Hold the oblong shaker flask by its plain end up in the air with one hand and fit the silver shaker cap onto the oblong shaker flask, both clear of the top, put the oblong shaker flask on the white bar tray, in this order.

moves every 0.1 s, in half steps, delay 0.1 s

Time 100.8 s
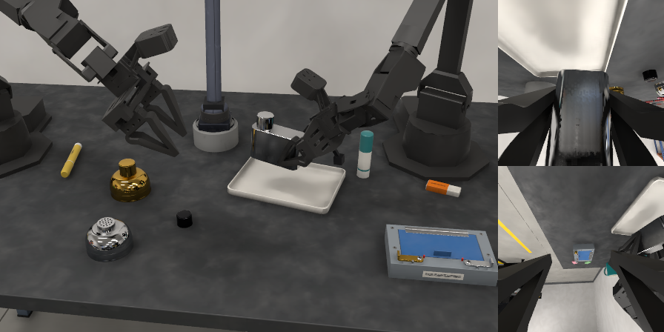C530 R472602434565576494508502600060 L511635473435569532454498411039

L518530516
L514534510
L510536507
L505536504
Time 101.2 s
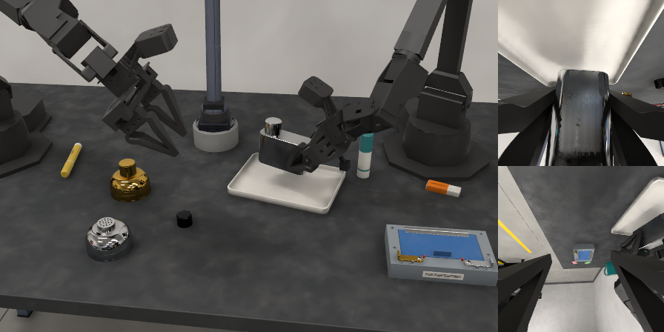C530 R472602434565576494508502600060 L515641477436569534452498412039

L502534501
L498528499
L499522497
L497520497
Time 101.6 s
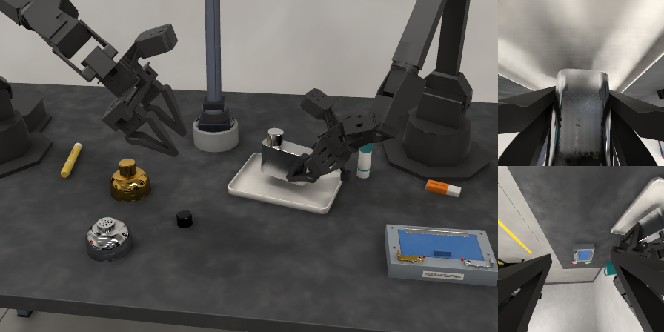C530 R472602434565576494508502600060 L516647478436569534452498412039

L497522497
L497522497
L496520499
hold
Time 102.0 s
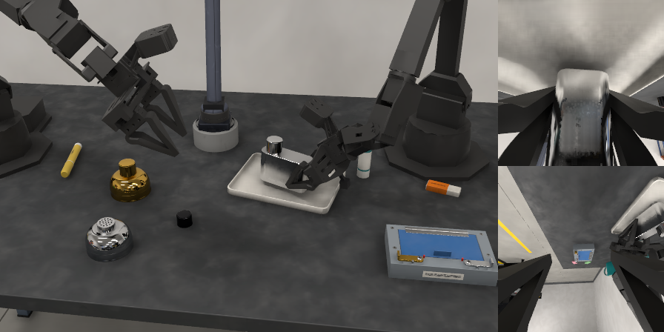C530 R472602434565576494508502600060 L516650478435569534452499412039

L498506499
hold
hold
L500496500498502499510
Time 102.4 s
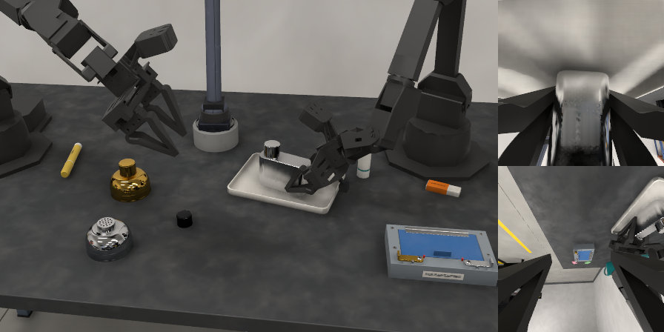C530 R472602434565576494508502600060 L515651477435568533454499411040

L502488501498502499518
hold
hold
hold
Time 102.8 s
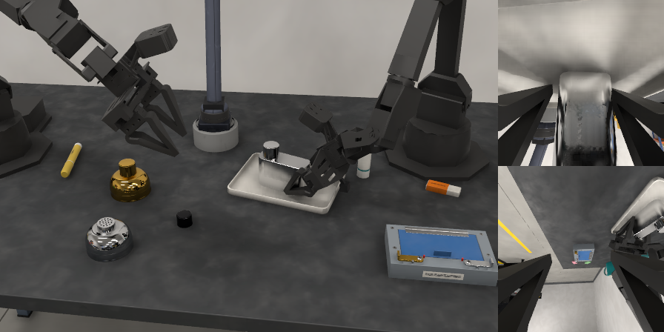C530 R472602434565576494508502600060 L516651478436569534454501411057

L497482497497500503509
L502466492496500505500
L509442486498498508500
L518408476495498509500
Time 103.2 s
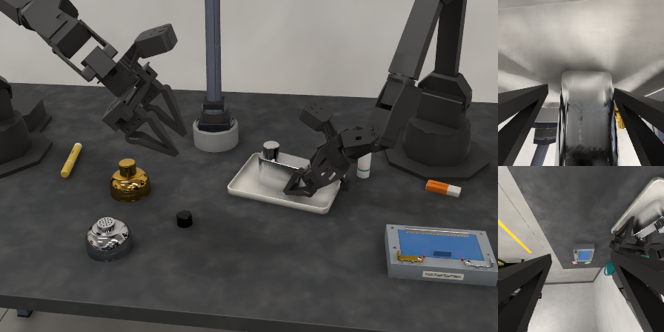C530 R472602434565576494508502600060 L516650478436569534453500412066

L528378469
L532360470
L533356475
L529376482
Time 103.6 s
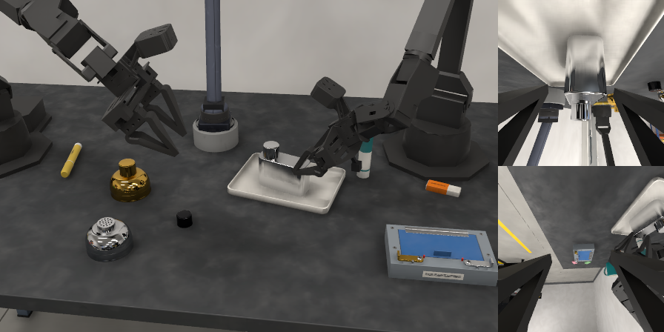C530 R472602434565576494508502600060 L520636475434567533455500411066

L521400486
L512434489
hold
hold
